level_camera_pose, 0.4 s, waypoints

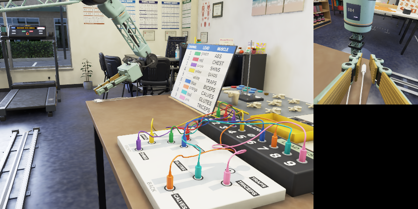R -303 277 1370, -75 42 -51, -56 0 83, 23. Base. Camera 1117, 0 25 97, 100 0 0
R424569593425542449444500583023 B500500500

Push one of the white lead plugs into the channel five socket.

R424577592425542449444500583021
